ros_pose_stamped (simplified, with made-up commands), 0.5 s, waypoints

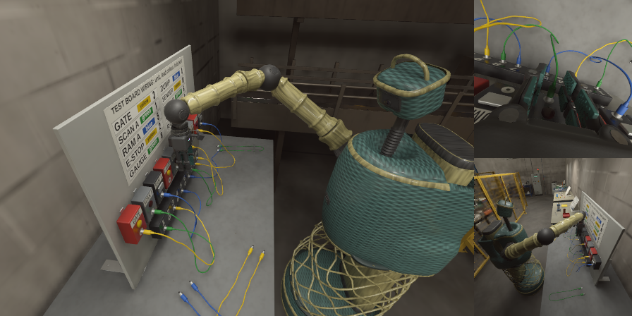R 805 12 254, -5 0 -100, 2 100 0, 34. Base. Camera 539 746 831, 6 -81 -58, -100 -10 2
pose: {position: {x: 0.8050, y: 0.0124, z: 0.2544}, orientation: {x: -0.012, y: -1.000, z: 0.000, w: 0.023}}
gripper: {position: 0.0341}
base: {forward: 0.0000, left: 0.0000, turn_left: 0.000}

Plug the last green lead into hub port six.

pose: {position: {x: 0.7273, y: -0.1406, z: 0.2748}, orientation: {x: 0.008, y: -1.000, z: -0.001, w: 0.011}}
base: {forward: 0.0001, left: 0.0001, turn_left: 0.000}
